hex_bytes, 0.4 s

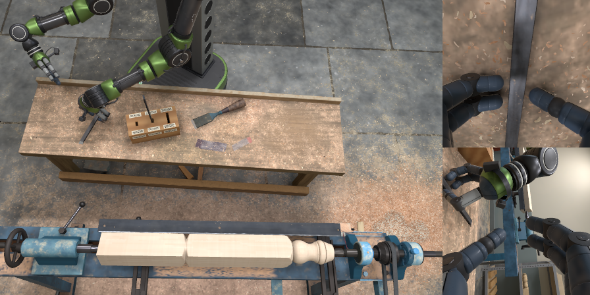R -620 1263 804, 64 0 -77, 0 -100 0, 23, tips 0 -20 145, 12 19 147, -12 20 146. L -483 1420 717, 0 100 0, -93 0 37, 26, tips 0 22 130, 12 -21 130, -12 -21 131. Base. Camera 1422, 4 92 38, 100 -5 0

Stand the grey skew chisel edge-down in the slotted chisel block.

800800800800800800D138008008008008008008008008007FE8057FF800800800CEE8007D67EA8008197FF80081E800800800800
